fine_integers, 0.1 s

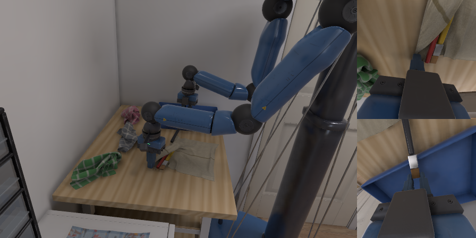R 403 -267 67, 1 0 -100, 94 -34 1, 19. L 547 80 13, 0 0 -100, -93 38 0, 0. Base. Camera 480 828 583, -3 -90 -44, -100 0 6
40310,-26685,6651,25701,17992,66,1924,54726,7980,1349,17479,-26061,-6,0,0,0,0

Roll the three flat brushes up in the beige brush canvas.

40340,-26633,6821,25885,18119,484,924,54671,8093,1020,17487,-26063,-82,0,-14,-2,0
